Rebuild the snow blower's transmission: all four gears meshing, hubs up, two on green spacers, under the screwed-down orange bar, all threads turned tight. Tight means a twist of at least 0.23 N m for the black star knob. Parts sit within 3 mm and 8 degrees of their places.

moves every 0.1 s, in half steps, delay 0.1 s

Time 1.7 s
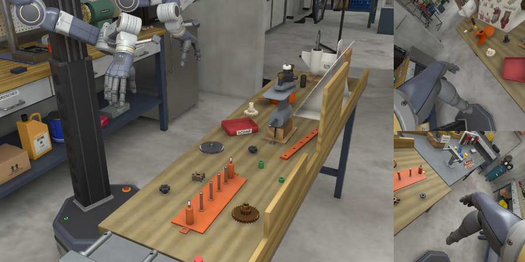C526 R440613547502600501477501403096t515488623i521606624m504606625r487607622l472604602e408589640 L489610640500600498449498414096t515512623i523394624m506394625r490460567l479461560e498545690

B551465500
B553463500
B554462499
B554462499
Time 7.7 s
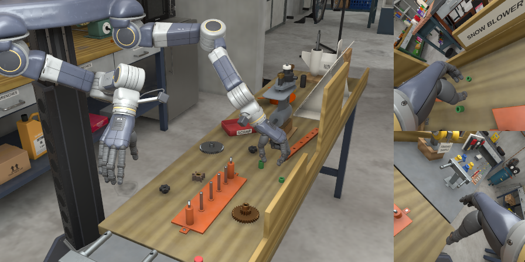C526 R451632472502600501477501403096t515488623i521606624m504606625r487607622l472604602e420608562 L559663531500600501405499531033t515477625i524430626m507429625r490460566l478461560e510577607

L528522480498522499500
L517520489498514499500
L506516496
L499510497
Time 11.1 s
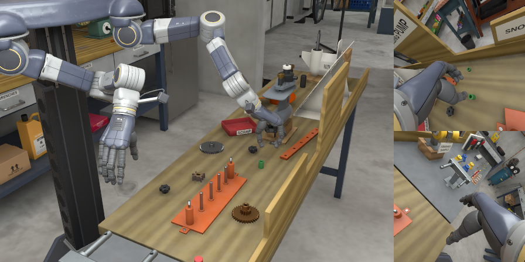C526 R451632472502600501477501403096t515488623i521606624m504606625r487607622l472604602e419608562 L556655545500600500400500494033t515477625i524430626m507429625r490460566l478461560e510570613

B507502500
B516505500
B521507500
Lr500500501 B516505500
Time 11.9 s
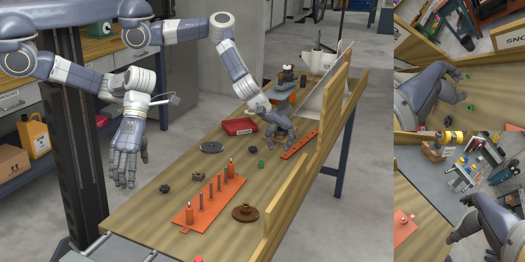C526 R457632468502600501476501403096t515488623i521606624m504606625r487607622l472604602e426608558 L563655542500600500400500494033t515477625i524430626m507429625r490460566l478461560e517570610

hold
hold
hold
hold
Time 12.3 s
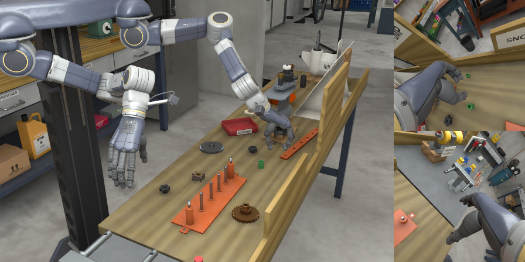C526 R458632468501600501477501403096t515488623i521606624m504606625r487607622l472604602e426608558 L563655541500600500400500494033t515477625i524430626m507429625r490460566l478461560e516571609

hold
hold
L506504500500494500500
L517514500500488500500
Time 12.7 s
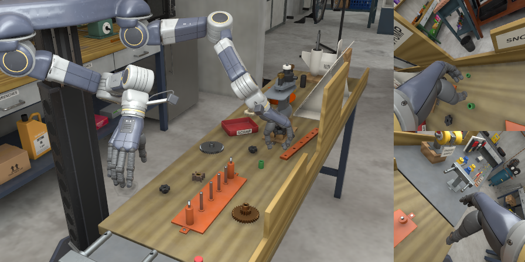C526 R457632469502600501477501403096t515488623i521606624m504606625r487607622l472604602e426608558 L563655542500600500400500493033t515477625i524430626m507429625r490460566l478461560e516570610

L528522499500482500500
L538526500500476500500
L546530503500470500500
L546534501501470498500
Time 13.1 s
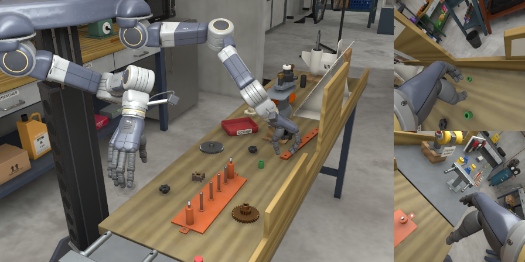C526 R457632468502600501477501403096t515488623i521606624m504606625r487607622l472604602e426608558 L571660542500600500403499477033t515477625i524430626m507429625r490460566l478461560e517576604

L537530502501474498500
L525524502501480498500
L513520500501490498500
L504514501
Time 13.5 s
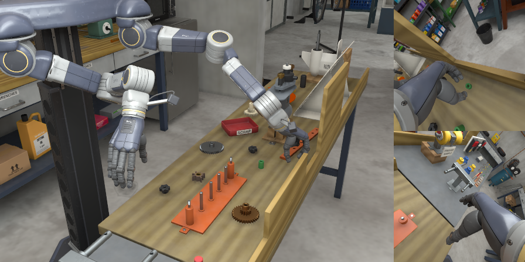C526 R457632468502600501477501403096t515488623i521606624m504606625r487607622l472604602e426608558 L579667542500600500408500460033t515477625i524430626m507429625r490460566l478461560e515584594

L499508502
L499502502
L498500499
hold
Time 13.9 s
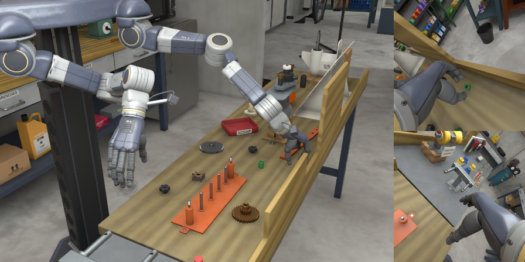C526 R457632468502600501477501403096t515488623i521606624m504606625r487607622l472604602e426608558 L579669542500600500408500460033t515477625i524430626m507429625r490460566l478461560e514586592

hold
L496498501
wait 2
L499512497e495504484
L499526496500498500500e491518478
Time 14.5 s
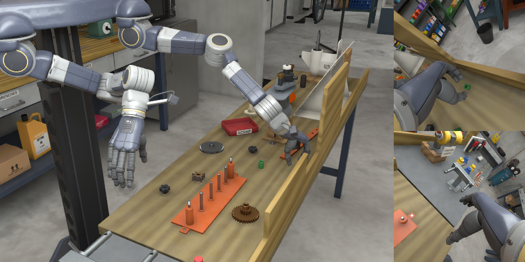C526 R457632468502600501477501403096t515488623i521606624m504606625r487607622l472604602e426608558 L579670542500600500408500460033t515477625i524430626m507429625r490460566l478461560e514586592

L497530497e490526480
L497526501e490520486
L497512501
L496502501
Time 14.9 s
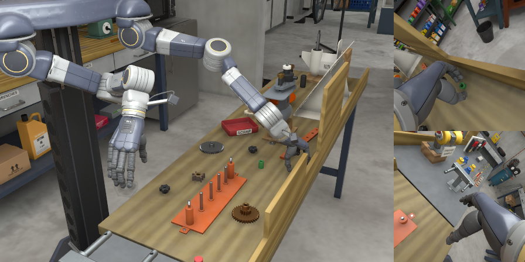C526 R457632468502600501477501403096t515488623i521606624m504606625r487607622l472604602e426608558 L580676541500600500409500459033t515477625i524430626m507429625r490460566l478461560e513590588

hold
hold
Lt500495500i500505500m500504500
Lt500494500i500506500m500505500
Lt500494500i500506500m500505500
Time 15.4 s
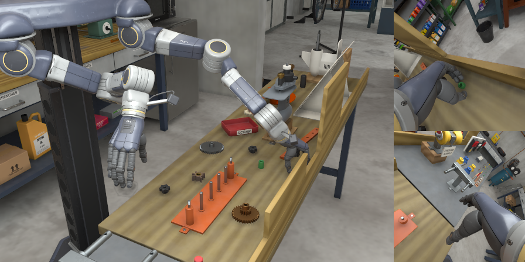C526 R457632468502600501477501403096t515488623i521606624m504606625r487607622l472604602e426608558 L579677541500600500409500459028t515475625i524432626m507432625r490460566l478461560e513590588

Lt500495500i500506500m500505500
Lt500495500i500506500m500505500
Lt500495500i500506500m500505500
Lt500495500i500507500m500505500
